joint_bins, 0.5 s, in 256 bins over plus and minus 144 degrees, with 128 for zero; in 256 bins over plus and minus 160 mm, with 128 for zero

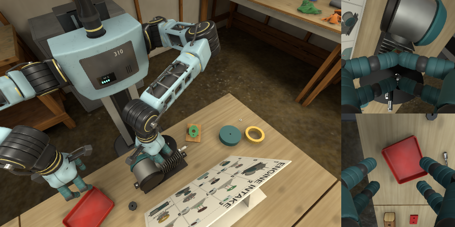R joints 127 65 -117 118 106 -89 49, 411 -265 216, 0 1 -100, 100 0 0, 54, tips 18 -35 131, 19 35 131, -19 34 131, -19 -35 131. L joints 107 8 -103 84 109 -82 95, 452 -33 182, -1 0 -100, -92 -39 1, 0, tips 19 6 108, 19 -7 108, -19 -9 109, -19 8 109. Torso joints 653. Base. Camera 706 -87 723, -54 28 -79, 54 84 -7

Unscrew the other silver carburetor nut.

128 128 128 128 128 128 128 123 128 128 128 128 128 128 128 128 128 128 128 128 129 128 126 127 130 129 148 0 128 128 128 128 128 128 128 128 128 128 128 128 127 128 128 128
